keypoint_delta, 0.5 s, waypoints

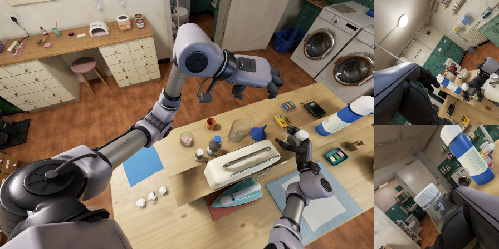R 437 581 295, -57 18 80, 80 -8 59, 75, tips 15 1 124, 25 91 125, 5 91 125, -15 91 122, -38 93 107. L 194 313 286, 45 87 22, -89 41 21, 63, tips 15 -8 125, 24 -86 125, 5 -86 125, -14 -86 121, -36 -85 110. Base. Camera 921, 0 86 51, 100 0 0

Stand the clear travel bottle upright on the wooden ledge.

R530494460503501503496501498t500501500i500500500m500499500r500500500l501498501 L500500500496502501504499499t500500500i500500500m500500500r500501500l500500500 B500500500
